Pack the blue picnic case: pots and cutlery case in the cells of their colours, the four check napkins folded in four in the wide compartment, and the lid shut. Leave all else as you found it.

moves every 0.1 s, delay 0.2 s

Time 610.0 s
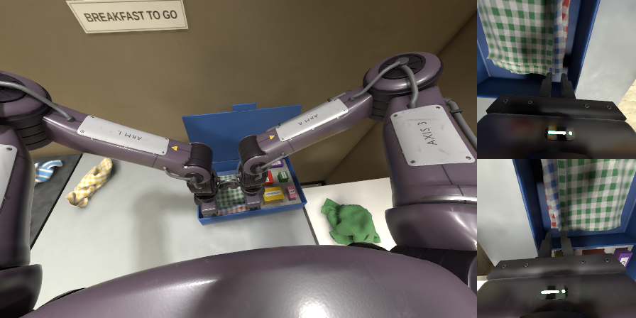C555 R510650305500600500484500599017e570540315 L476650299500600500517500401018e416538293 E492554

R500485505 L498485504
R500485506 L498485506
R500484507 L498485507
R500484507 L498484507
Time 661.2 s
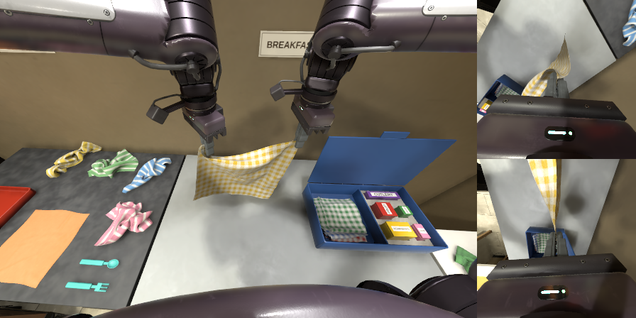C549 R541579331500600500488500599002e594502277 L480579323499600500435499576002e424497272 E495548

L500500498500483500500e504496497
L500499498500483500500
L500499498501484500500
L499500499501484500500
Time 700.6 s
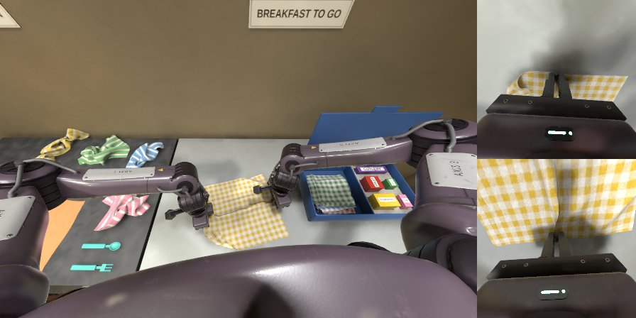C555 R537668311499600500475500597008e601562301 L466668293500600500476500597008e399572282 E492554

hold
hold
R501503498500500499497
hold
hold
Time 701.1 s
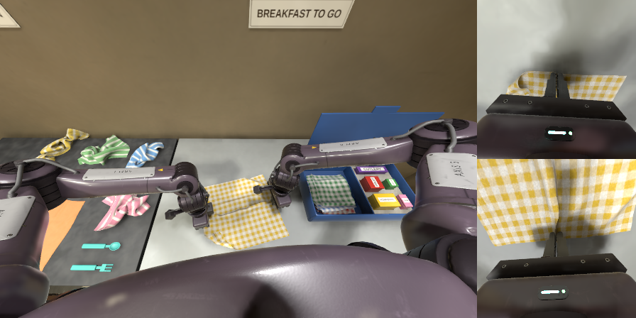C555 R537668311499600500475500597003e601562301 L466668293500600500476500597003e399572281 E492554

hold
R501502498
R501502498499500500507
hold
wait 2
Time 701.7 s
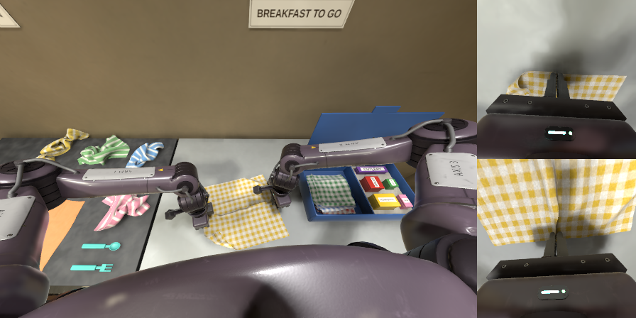C555 R537668311500600500475500597002e601562301 L466668293500600500476500597003e399572281 E492554

hold
hold
R500502499500500500490
hold
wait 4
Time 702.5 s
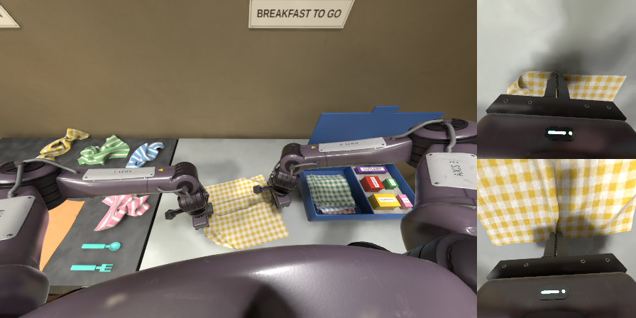C555 R537668311500600500475500597002e601562301 L466668293500600500476500597003e399572281 E492554

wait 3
R501492498 L499493498
R501482498 L499482498e499485504
R500477498 L500476498500499500500e500477507
R501477497500500499500 L501476498e500476507
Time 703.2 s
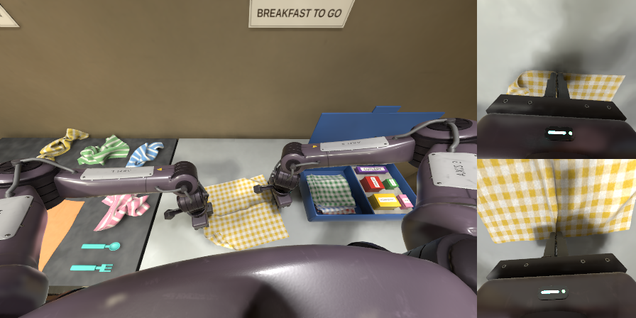C555 R537665311500600500475500597002e602562300 L466666292500600500476500597002e398572281 E492554

R501477498 L500477498e500475506
R499476500 L499476499e500473505
R499476501 L499476501e502470505
R499476501e500495499 L500476502e502471503
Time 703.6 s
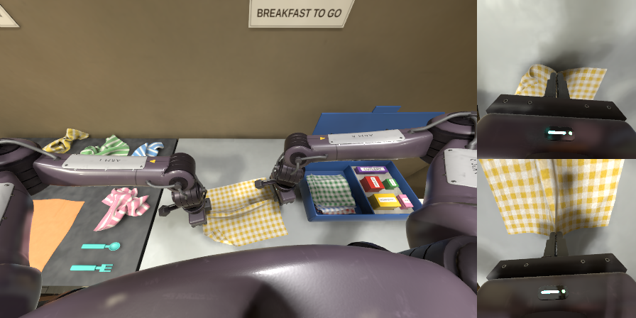C555 R538655311500600500475500597002e604557299 L466655292500600500475500597002e398561284 E492554

R499476501 L500476502
R499476502e498476502 L499476502e500476499
R498475502e496469503 L498476502e500472498
R498475503e497474501 L498475502e501473497
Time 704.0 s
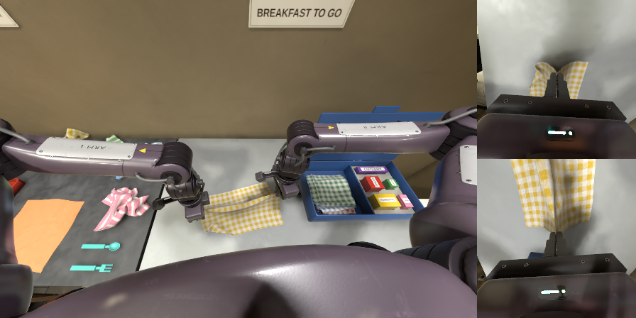C555 R537644311500600500475500597002e605553298 L466644293500600500475500597002e399549285 E492554

R499476502e498478499 L499475502e500478496
R499475503e498477498 L500476502e500477495
R500477503e497478497 L501477501e501476495
R500479505500499500500e497480497 L502479499500499500500e502481496
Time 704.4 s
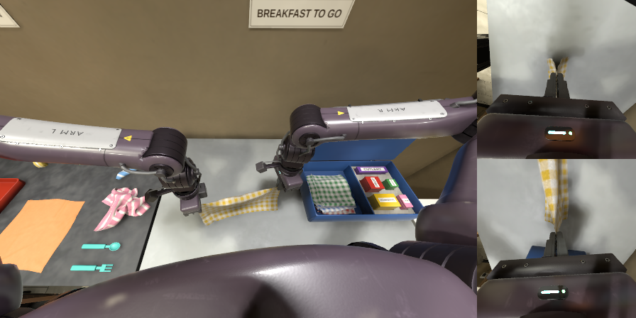C555 R537633313500600500475500597002e604541298 L466633295500600500475500597002e399537283 E492554

R501483509500494500500e497486498 L507484495500494500500e505489500
R502488514500489500500 L512488491500489500500e510488503
R503491517500487500500 L515491488500487500500e514487505
R504492517500487500500 L517493487500487500500e515491507
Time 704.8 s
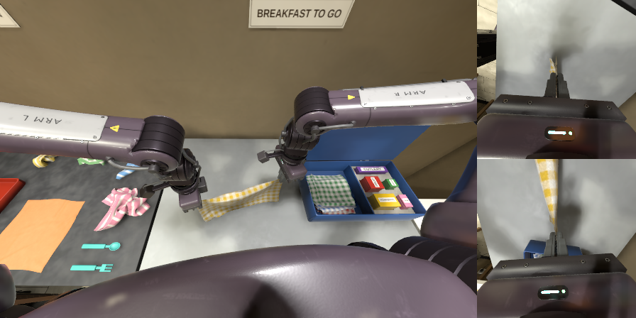C555 R537625317500600500469500595002e604533297 L468625294500600500469500595002e400529282 E492554

R503494516501487500500 L517494486500487500500e515496508
R502495516501487500500 L517494486500486500500e515497508
R501496515500486500500 L519496486500486499500
R500497513500486500500 L520498486500487499500
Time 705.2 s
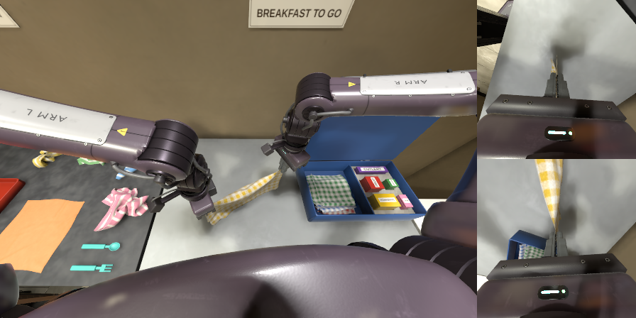C555 R539622325500600500451500587002e603531296 L475622289500600500450500586002e407525285 E492554

R500498512501487500500 L521499485499487500500
R499499512501487500500 L521499486500487500500
R499500512500487500500 L521500486500487500500
R499500510500488500500 L519500486500487500500
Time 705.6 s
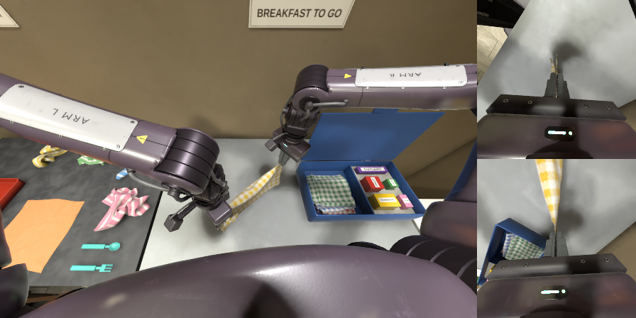C555 R539621331500600500433500575002e601530297 L485621283500600500433500574002e416525289 E492554

R499499506500492500500 L511500491500492500500
hold
hold
hold
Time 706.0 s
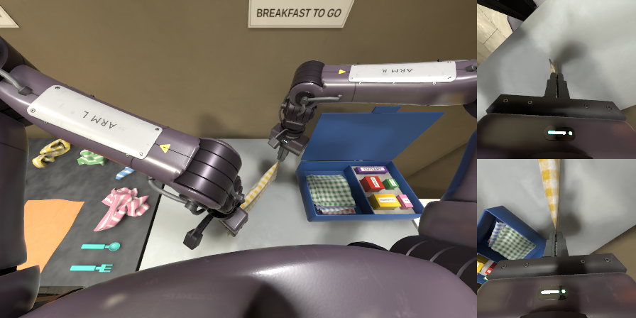C555 R539621335500600500423500564002e599529299 L491621279500600500423500564002e424526293 E492554

hold
L500499499
hold
hold
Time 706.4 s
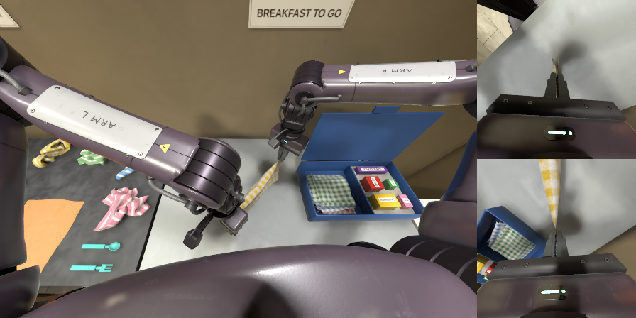C555 R539621335500600500423500564002e599529299 L491621279500600500423500564002e424526293 E492554

hold
hold
hold
hold
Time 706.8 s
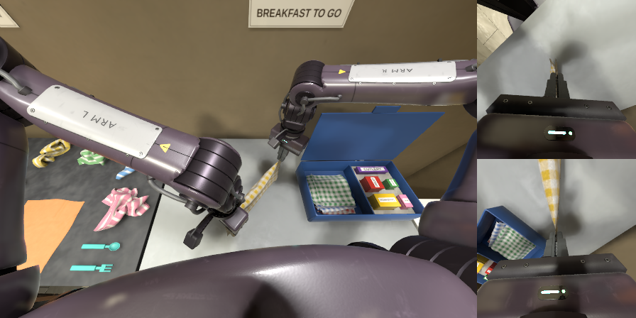C555 R539621335500600500423500564002e599529299 L491621279500600500423500564002e424526293 E492554

hold
hold
hold
hold
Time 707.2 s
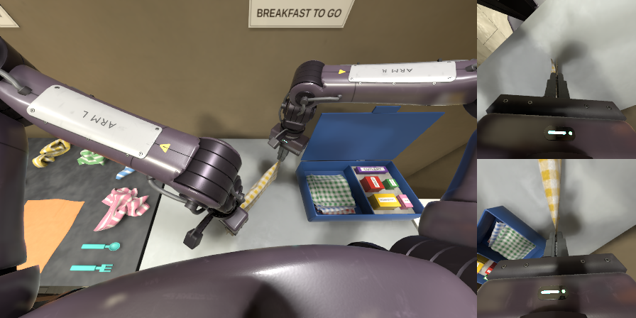C555 R539621335500600500423500564002e599529299 L491621279500600500423500564002e424526293 E492554

hold
hold
hold
hold
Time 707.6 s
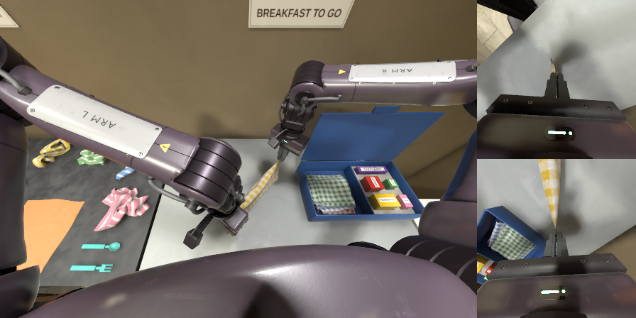C555 R539621335500600500423500564002e599529299 L491621279500600500423500564002e424526293 E492554

hold
hold
hold
hold
hold
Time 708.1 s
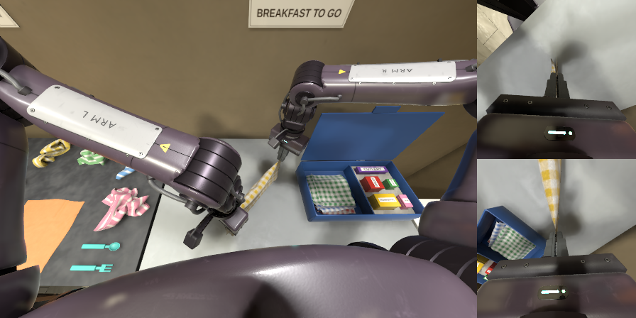C555 R539621335500600500423500564002e599529299 L491621279500600500423500564002e424526293 E492554

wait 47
R498504499499500499500 L499505499499500499500
R497509500499500498500 L498511499499500498500
R497512501499500497500 L497513500499500497500
R498512500498500497500 L497512499498500497500
R497511500498500498500 L497511500498499498500
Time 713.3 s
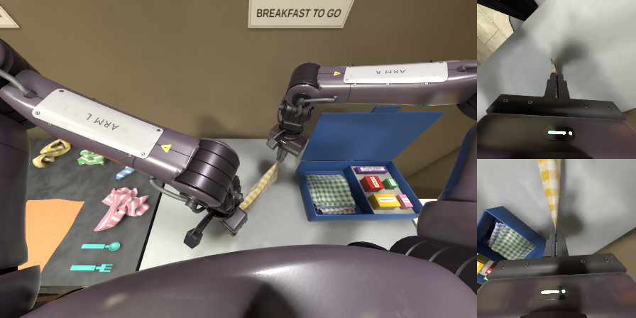C555 R538623336501600499423502564002e597530301 L491623279501600499423502564002e423528293 E492554

R496509501498500498500 L496510501499500498500
R494507504 L494508503499500498500
R491507506e484500509 L491506505
R490505507500500499500 L489505507
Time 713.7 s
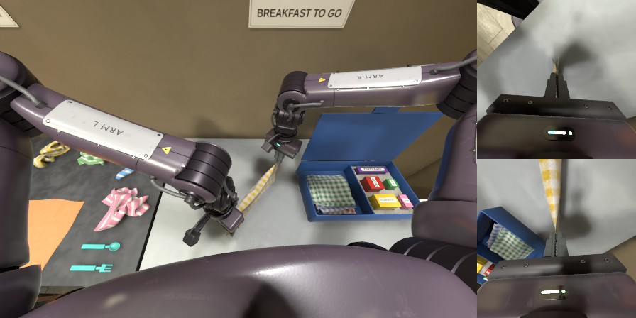C555 R537629336505600495423507564002e592532304 L490629279505600496423506563002e420532293 E492554

R489504508 L489505508500500499500
R488504508 L489505508
R488504508 L489505508499500499500
R489504508499500499500 L488504508
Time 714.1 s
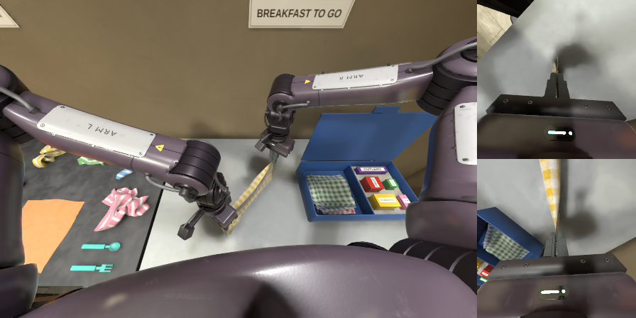C555 R533632340506600495424508564002e586532308 L486632283506600495423508563002e414534292 E492554

R489504508 L488504507
R489504508 L489505508e490498495
R489504508 L489505508
R489505508 L490505508500500499500
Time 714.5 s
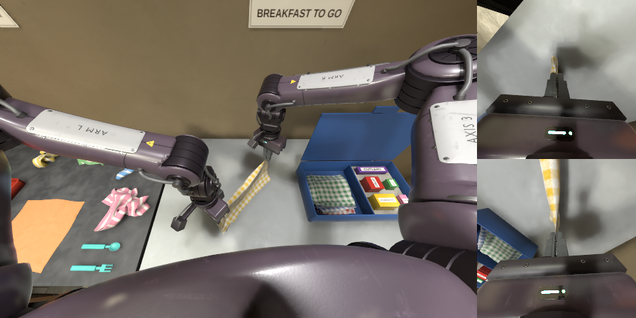C555 R528634344507600494424510564002e579534311 L481634287507600494423509563002e409535289 E492554

R490506507500500499500 L489506508
R490508507 L489507507500500500500
R490509507501500501500 L490509507500500501500
R491510507 L491511507501500501500
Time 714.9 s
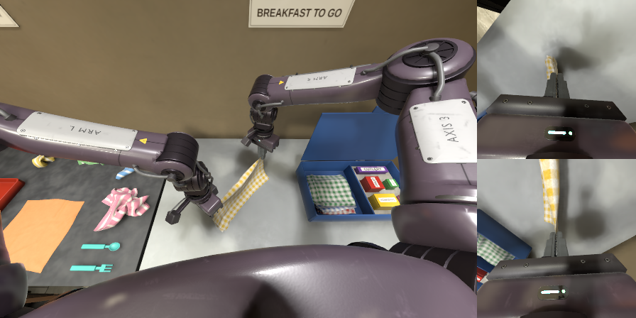C555 R523636348508599493424510564002e573536313 L476636291508599494423510563002e405535287 E492554

R492510507501499501500 L492511507501500501500
R492511506501499501500 L491511507501500501500
R491511507501500501500 L490511507501500501500
R490511507501501501500 L490511507501500501500
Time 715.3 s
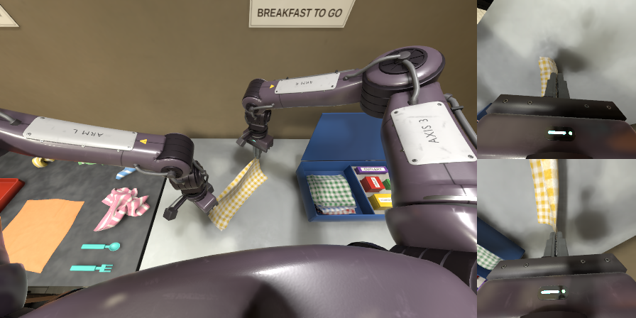C555 R519641351507600494423509564002e568539315 L472641294507600494423509563002e403538286 E492554

R490511506501500501500 L491511506501500501500
R492511507502500501500 L491511506501500501500
R492511507 L491511507501500501500
R491511506501500501500 L492511507501500501500
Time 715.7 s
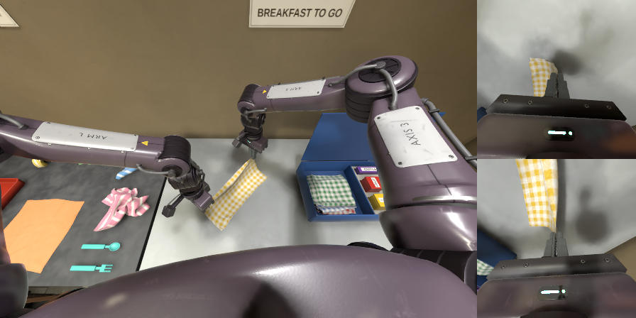C555 R515646355505600495423507564002e563543316 L468647298505600495423507563002e402540286 E492554

R491511506 L491511507501500501500
R491511507501500501500 L491511507501500501500
R491511507 L491511507501500501500
R492511506501500501500 L491511506501500501500
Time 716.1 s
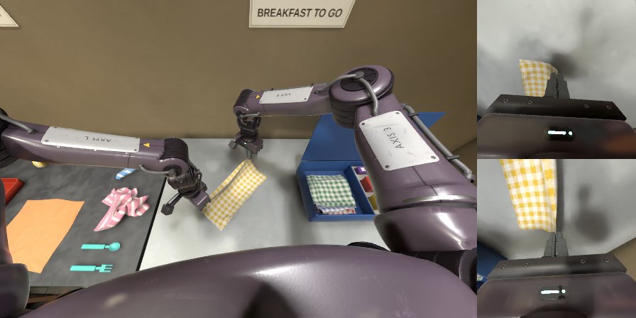C555 R511652358504600497423505564002e557547317 L464652301504600497423505564002e401542286 E492554

R492511506501500501500 L491511506501500501500
R491510507502500502500 L491511507502500501500
R491511506 L491511507e496514498
R492511506 L491511507501500501500e496515498
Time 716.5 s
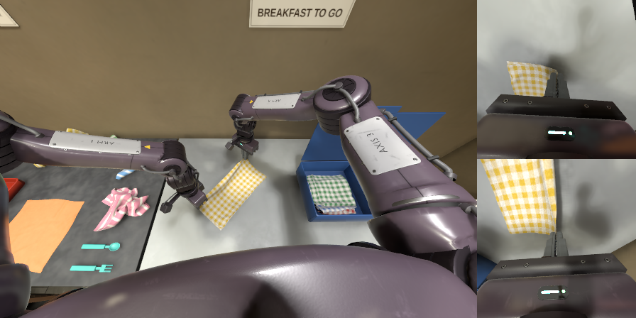C555 R507657362503600498423504564002e552552317 L459657305502600498423503564002e401545285 E492554

R491511506501499501500 L491511507
R491510507 L491511507501500501500
R493509506501500501500 L492510506
R496505503 L496505503
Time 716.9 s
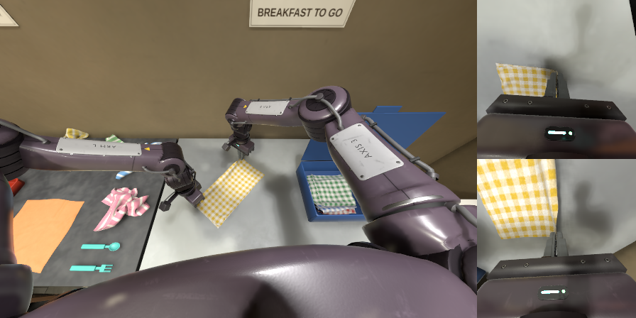C555 R502662365501600499423501564002e546557316 L455662308501600499423501564002e399549285 E492554

hold
L501499499
hold
hold
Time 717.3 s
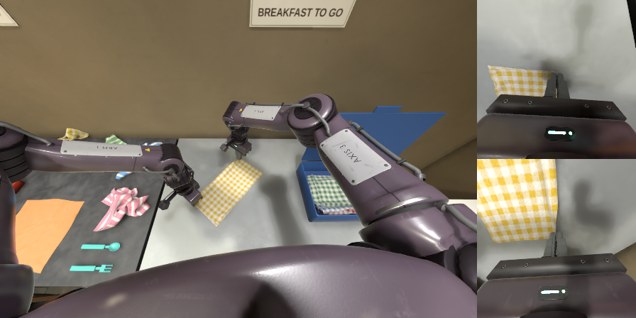C555 R500665367500600500423500564002e542560315 L453665310500600500423501564002e399551284 E492554

hold
R502500498
R503500498 L502499499
hold
hold
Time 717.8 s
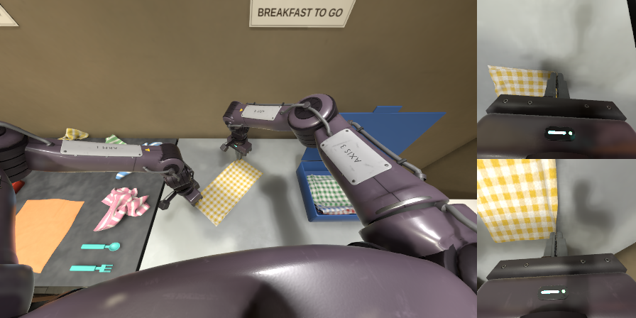C555 R500665367500600500423500564002e542560315 L453665310500600500423500564002e399551284 E492554

R501499498
hold
R501499498500500500514 L500500499500500501514
hold
L501499499
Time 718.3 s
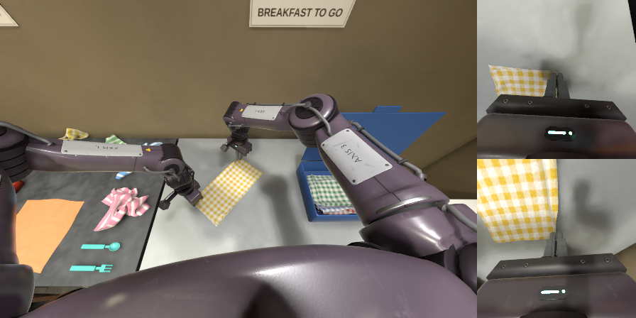C555 R500665367500600500423500564002e542560315 L453665310500600500423500564002e399551285 E492554

hold
hold
hold
hold
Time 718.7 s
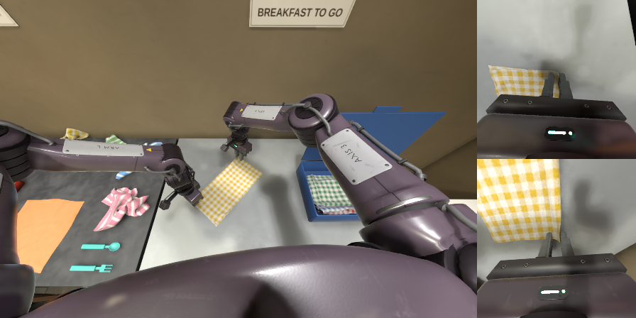C555 R500665367500600500423500564016e542560315 L453665310500600500423500564016e400551285 E492554

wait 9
R498499502 L497499502
R495499504 L494499506e494504496
R492499504 L492499507
R492498505 L492499506e495506495
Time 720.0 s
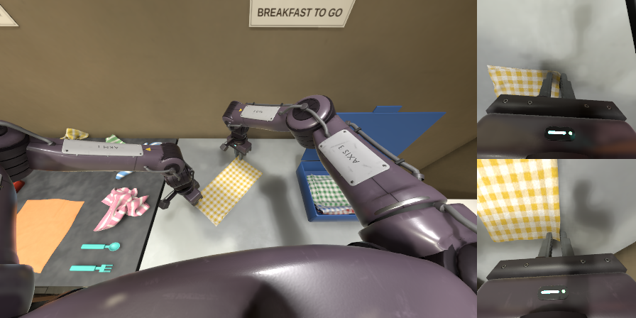C555 R499665368500600500423500564016e541560315 L452665311500600500423500564016e399551285 E492554

R494497504 L494498506501500499500e494504495
R495495503 L494496505
R497493501 L496493503
R499490500 L499490502
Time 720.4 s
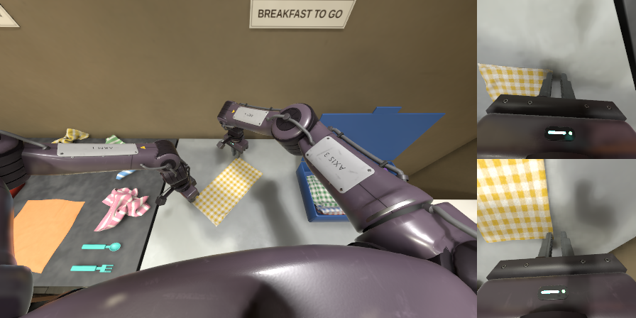C555 R496666371500600500423501564016e533564312 L449666314501600500423500564016e397554282 E492554

R501487499 L500488501
R502486497 L500486500
R503486497 L501486498
R503487496 L502487498
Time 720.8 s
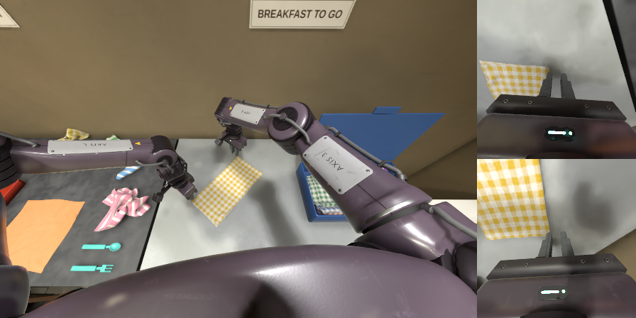C555 R494661372500600500423500564016e531562311 L448661315501600501423500564016e395551281 E492554

R506488494 L504488497
R508488493 L507488494
R509488492 L508488493
R509488491 L508489493
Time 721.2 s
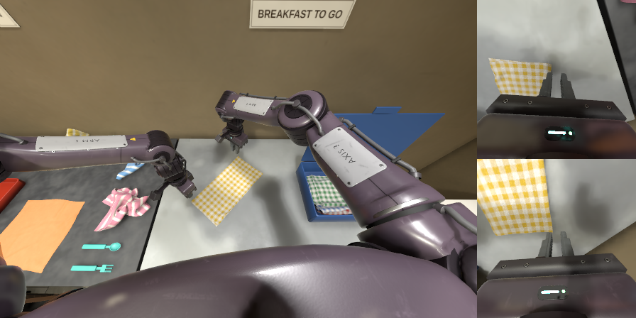C555 R496656371500600500423500564016e536557314 L449656314501600501423500564016e394549280 E492554

R509489491 L509489493
R509490491 L509489492
R509489492 L508490492
R509489492 L509490492
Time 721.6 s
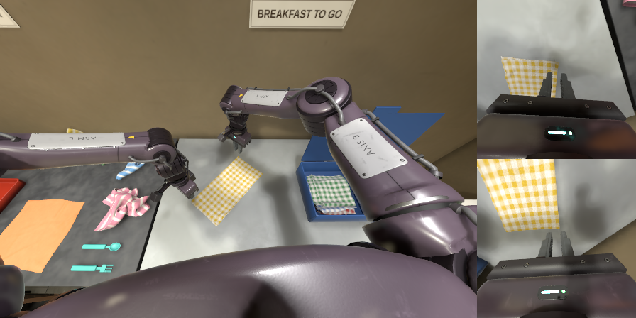C555 R499651368500600500423500564016e544552316 L452651311501600501423500564016e394547280 E492554

R509489492 L509489493
R509489491 L509489492
R509489492 L509489492
R508490492 L508490493
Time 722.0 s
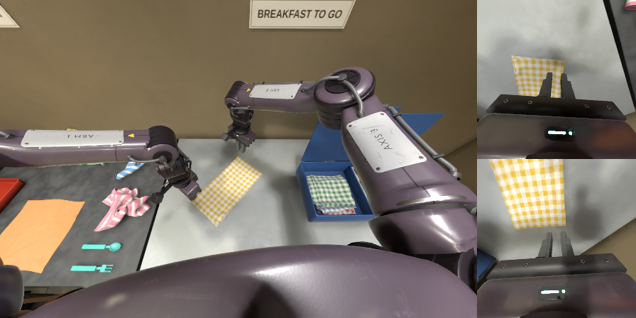C555 R503647365500600500423500564016e551547316 L456646309501600501423500564016e395545281 E492554

R505494495 L505494496
R502497498
L500499499
hold
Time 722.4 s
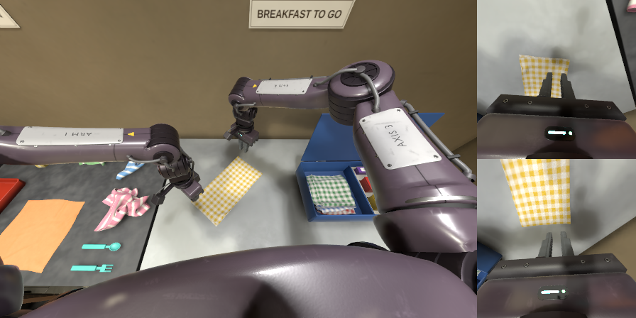C555 R505643363500600500423500564016e556544317 L458643307501600501423500564016e396543281 E492554

hold
hold
R504500491500508501540 L502500505500492501530
R506500484500515501540 L504500512500485501500e510501508
R508500482500517500540 L506499514500483500500e509500507
